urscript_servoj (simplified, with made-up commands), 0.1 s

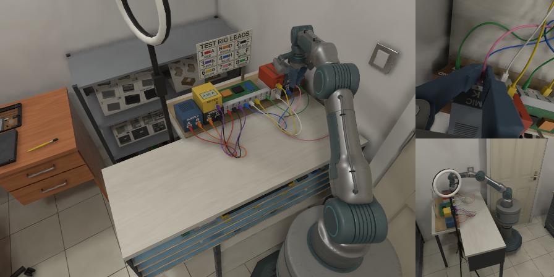R joints 26 51 50 -3 78 -24, 677 -333 107, 0 -5 -100, 3 100 -5, 8. Torso joints 89. Base. Camera -95 472 873, 63 -27 -73, -45 -89 -6
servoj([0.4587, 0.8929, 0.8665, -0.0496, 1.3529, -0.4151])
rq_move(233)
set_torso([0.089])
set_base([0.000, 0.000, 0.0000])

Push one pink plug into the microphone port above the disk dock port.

servoj([0.4566, 0.9094, 0.8342, -0.0495, 1.3679, -0.4137])
rq_move(240)
set_base([0.000, 0.000, -0.0001])
